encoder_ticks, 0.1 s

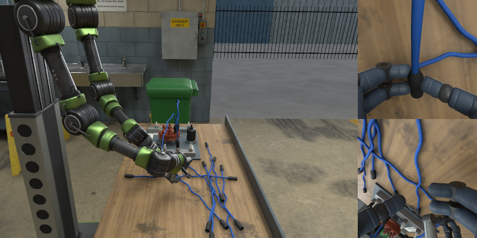R joints 18 11 62 -102 67 -82, 574 -189 93, 16 57 -81, -71 -50 -49, 26, tips 0 -22 129, 12 21 131, -12 21 131. L joints -49 15 59 139 51 48, 460 -88 32, 7 24 -97, 96 -28 0, 8, tips 0 11 125, 12 -15 131, -12 -14 131. Torso joints 813. Base. Camera 555 -1206 750, 1 93 -36, 100 0 1
2249,2174,2756,883,2808,1120,26,0,-22,129,12,21,131,-12,21,131,1488,2218,2714,3629,2627,2590,8,0,11,125,12,-15,131,-12,-14,131,813,0,0,2048

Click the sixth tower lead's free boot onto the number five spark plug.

2249,2173,2757,883,2808,1121,26,0,-22,129,12,21,131,-12,21,131,1487,2154,2855,3606,2656,2533,0,0,-5,116,12,5,118,-12,5,118,813,0,0,2048
